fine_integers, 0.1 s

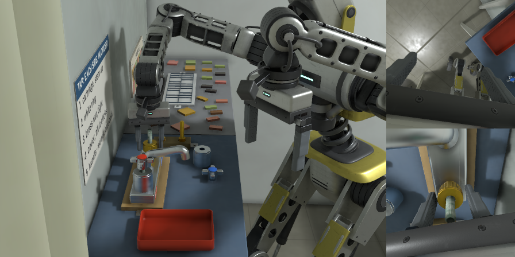R 425 -248 73, 0 0 -100, 89 -46 0, 49. L 477 292 317, 0 0 -100, 0 -100 0, 110. Base. Camera 1023 858 728, -50 -75 -43, -83 56 0
42550,-24835,7304,26764,16377,-19,4889,47735,29238,31663,31413,-3,-7,11000,0,0,0

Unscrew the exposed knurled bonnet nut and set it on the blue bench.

42541,-24829,7288,26778,16385,-5,889,47738,29245,31657,31412,0,-9,11000,-22,1,-1
